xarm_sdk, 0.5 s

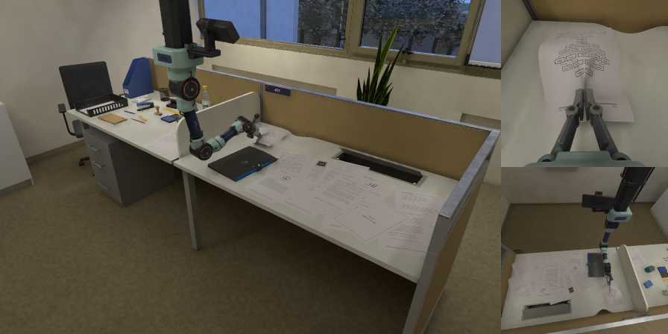R 15 532 804, -12 77 -63, 99 15 0, 2. Base. Camera 1307 -1006 1703, -58 65 -49, 75 66 -2
arm.set_servo_cartesian([15.1, 531.6, 804.1, -179.8, -50.7, 98.5])
arm.set_gripper_position(17)
base.move(0.0, 0.0, 0.0)

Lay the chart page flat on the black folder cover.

arm.set_servo_cartesian([17.1, 518.4, 776.7, -180.0, -49.8, 98.6])
arm.set_gripper_position(301)
base.move(0.1, 0.0, 0.0)
